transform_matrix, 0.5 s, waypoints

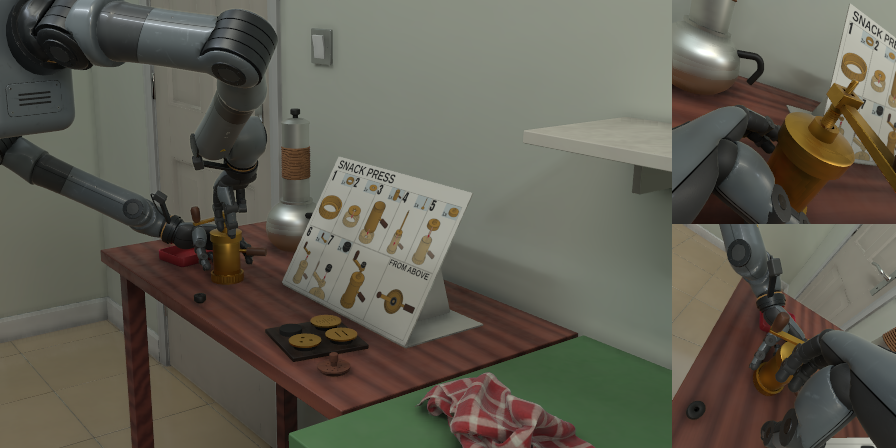R 419 -172 146, -1 -2 -100, 47 88 -2, 44, tips 17 16 123, 26 77 125, 6 77 125, -13 40 66. L 488 -83 42, -13 -87 -48, -99 15 0, 90, tips 17 7 123, 28 -100 125, 6 -100 125, -13 -40 67. Base. Camera -668 -1480 616, 70 66 -27, 68 -73 0
right matrix: -0.881 0.474 -0.007 0.419 0.474 0.880 -0.022 -0.172 -0.005 -0.022 -1.000 0.146; gripper: 0.044; thumb: 0.017 0.016 0.123; index: 0.026 0.077 0.125; middle: 0.006 0.077 0.125; ring: -0.013 0.040 0.066
left matrix: -0.078 -0.988 -0.134 0.488 -0.469 0.155 -0.870 -0.083 0.880 -0.005 -0.475 0.042; gripper: 0.090; thumb: 0.017 0.007 0.123; index: 0.028 -0.100 0.125; middle: 0.006 -0.100 0.125; ring: -0.013 -0.040 0.067
base: 0.000 0.000 0.000

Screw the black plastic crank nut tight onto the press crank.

right matrix: -0.923 0.386 -0.004 0.354 0.386 0.923 0.000 -0.151 0.003 -0.002 -1.000 0.075; gripper: 0.045; ring: -0.013 0.041 0.066
left matrix: -0.078 -0.987 -0.144 0.488 -0.464 0.163 -0.871 -0.083 0.882 -0.001 -0.470 0.043; gripper: 0.089; index: 0.028 -0.099 0.125; middle: 0.006 -0.101 0.125
